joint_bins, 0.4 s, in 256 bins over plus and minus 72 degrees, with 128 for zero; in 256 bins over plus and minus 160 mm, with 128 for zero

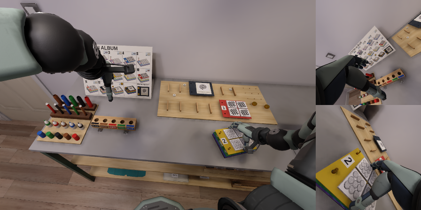R joints 139 42 -48 123 -42 17 -64, 342 -443 849, 0 -1 -100, 100 0 0, 81, tips 12 -19 98, 18 96 100, 3 97 101, -13 109 92. L joints 158 13 53 110 53 -19 3, 475 61 1153, 0 0 -100, -100 0 0, 81, tips 13 10 103, 18 -89 104, 3 -89 105, -11 -90 102. Torso joints 730. Base. Camera 128 -18 1458, 62 -13 -77, -21 -98 0

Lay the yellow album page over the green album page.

126 130 130 127 129 129 127 255 128 128 128 128 128 128 128 128 128 128 132 125 128 128 128 128 128 128 128 255 128 128 128 128 128 128 128 128 128 128 128 128 128 128 128 128
